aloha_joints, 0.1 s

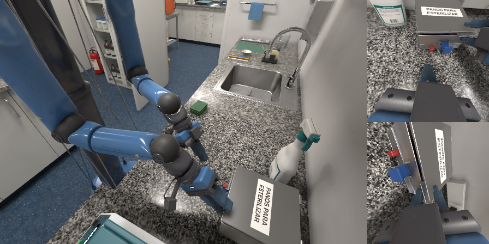R joints -3 6 96 -7 -52 -81, 641 -210 106, 77 -6 -64, 64 -5 77, 30. L joints -36 6 96 -15 -59 20, 545 -66 92, 67 -22 -71, -32 -95 0, 0. Torso joints 815. Base. Camera 614 -431 580, -28 70 -66, 93 38 1
[-0.634, 0.099, 1.676, -0.256, -1.026, 0.355, 0.00, -0.050, 0.098, 1.675, -0.127, -0.906, -1.407, 0.32, 0.815, 0.000, 0.000, 0.000]

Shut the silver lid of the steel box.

[-0.633, 0.099, 1.675, -0.256, -1.026, 0.355, 0.00, -0.050, 0.098, 1.666, -0.128, -0.898, -1.405, 0.32, 0.815, 0.000, 0.000, 0.000]
